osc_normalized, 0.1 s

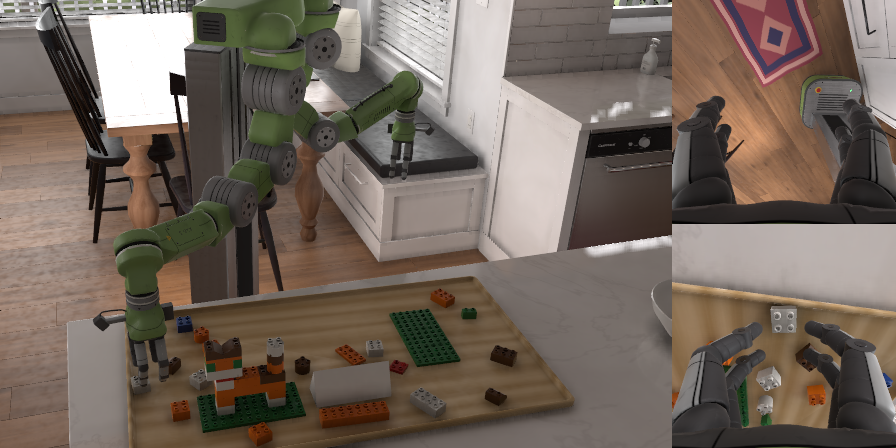R -32 -689 53, 0 0 -100, -58 82 0, 46, tips 18 -31 147, 18 31 147, -18 31 147, -18 -31 147. L 315 396 73, 0 0 -100, 0 -100 0, 126, tips 18 74 147, 18 -74 147, -18 -74 147, -18 74 147. Base. Camera 530 -1779 982, -17 87 -46, 98 20 3

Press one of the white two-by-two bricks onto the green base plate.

[-0.002, 0.000, -0.036, 0.000, 0.000, 0.000, 0.35, 0.000, 0.022, -0.006, 0.000, -0.039, -0.009, 0.000, -0.039, -0.009, 0.000, 0.039, -0.009, 0.000, 0.000, 0.000, 0.000, 0.000, 0.000, -1.00, 0.000, 0.000, 0.000, 0.000, 0.000, 0.000, 0.000, 0.000, 0.000, 0.000, 0.000, 0.000, 0.000, 0.000, 0.000]
